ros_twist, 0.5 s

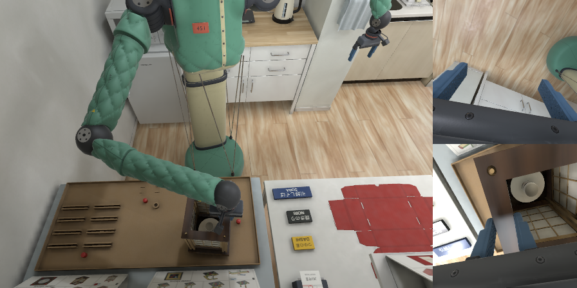R 814 -111 267, -1 0 -100, -31 -95 0, 28. L 149 848 316, 0 0 -100, 0 -100 0, 110. Base. Camera 1086 -187 1146, -56 11 -82, 24 97 -3

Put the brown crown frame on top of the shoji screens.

right_twist: {linear: {x: -0.002, y: 0.001, z: -0.022}, angular: {x: 0.00, y: 0.00, z: 0.00}}
right_gripper: {position: 0.000}
left_twist: {linear: {x: 0.000, y: 0.000, z: 0.000}, angular: {x: 0.00, y: 0.00, z: 0.00}}
left_gripper: {position: 0.110}
cmd_vel: {linear: {x: 0.000, y: 0.000}, angular: {z: 0.000}}
